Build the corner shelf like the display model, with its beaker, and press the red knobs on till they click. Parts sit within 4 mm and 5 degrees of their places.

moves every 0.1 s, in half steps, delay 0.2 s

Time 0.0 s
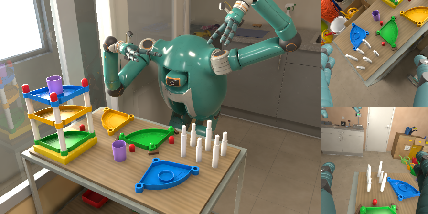C527 R487599563579506438440483422126t500425646i512574647m488574647e435664628 L557580551440573466476525594126t500575645i512426647m488426647e643591582

hold
L498502499
L494506491503498499500
L485516482504494500500e490504475
L474526470507490500500e482510456
L464536459510486499500e474512442
L451546454512484500500e464516431
L439550454511482502500
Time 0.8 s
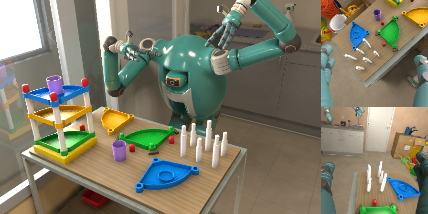C527 R487599563579506438440483422126t500425646i512574647m488574647e435664628 L553584546443574466471521593126t500575645i512426647m488426647e639592573

L428558456511480502500
L422558462510480504500e440528421
L416558470509482505500e435524430
L413554482506484506500
L414552492505486508500
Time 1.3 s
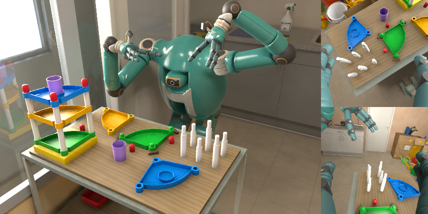C527 R487599563579506438440482422126t500425646i512574647m488574647e436664628 L534599534447577464455510588126t500575645i512426647m488426647e623599552

L418544499504488509500
L429536506504490509500
L441528508504492509500e448520470
L457520509502494508500e460520480
L473512507
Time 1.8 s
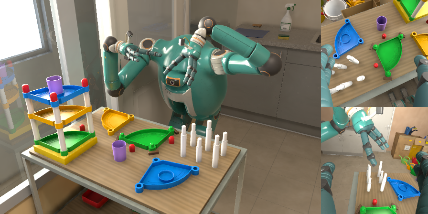C527 R487599563579506438440483422126t500425646i512574647m488574647e436664628 L512611533446575461444502583126t500575645i512426647m488426647e606605540

L489504503
hold
hold
R510508495503506502500t500506500i500494500m500494500 L511504490500496500500
R523516489506514506500t500512500i500488500m500488500 L523506477500490500500
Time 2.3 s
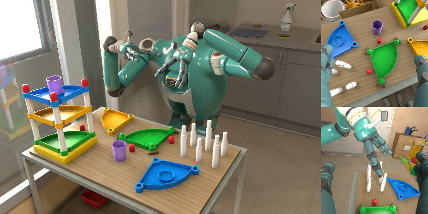C527 R487599563579506438440482422126t500425646i512574647m488574647e435664628 L507613534445574461442500582126t500575645i512426647m488426647e602607538

R538526481509520508500t500511500i500489500m500489500 L542510462503482499500
R548532475514526508500t500509499i500490499m500490499 L558516447504474498500
R554536472515530509500t500507500i500489500m500489500 L568520434502470497500
R557536472515532509500t500506500i500489500m500489500 L574522428502468497500
R557538472516532508500t500506500i500488500m500488500 L575522426505466496500
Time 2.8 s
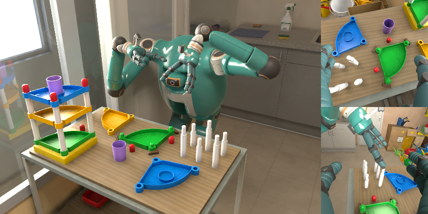C527 R495606559566517427429485432103t500439646i512559647m488559647e437663625 L518616524452575454430500571126t500575645i512426647m488426647e613606543

R557536472516532508500t500507500i500489500m500489500e543482463 L576522425505466496500
R554536472517532506500t500507500i500489500m500489500 L576522425504466498500
R555536471518532504500t500508500i500488500m500488500 L578522426504464498500
R555538471518532504500t500509500i500489500m500489500 L575522426504466498500
R555538471518532504500t500509500i500495500m500495500 L575522426504466498500
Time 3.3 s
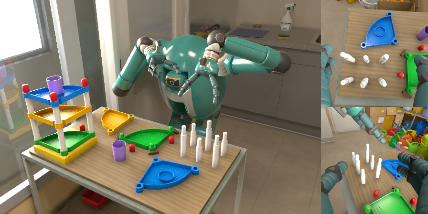C527 R511616551541533415412488453076t500449646i512542647m488542647e449658615 L539622503471578445411499546126t500575645i512426647m488426647e624604551

R557538472520532503500t500509500i500496500m500496500 L576522425504466498500
R557538472521530501500t500510500 L574522425504466498500
R557538472519530500500t500503499i500495499m500495499 L570520431504468498500
R555538471517532499500t500515497i500486497m500486497 L560518440503472499500
R558536470518530497500t500503500i500498500m500498500e573464481 L545514457501480498500
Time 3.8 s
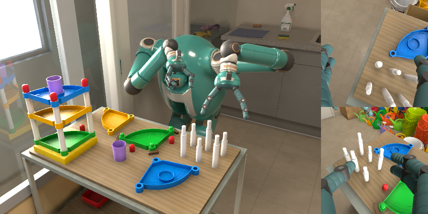C527 R525627542514550414402493479053t500463646i512533647m488533647e469651607 L560628482490581442401499515126t500575645i512426647m488426647e626605552

R558536470518530497500i500504501m500504501e563448482 L529508471501486498500
R557536472519530495500t500497501i500507501m500507501e559438484 L514504485
R557536472518530494500e563436489
R555536471516530493500e568438497
R552534473514528492500e569440502
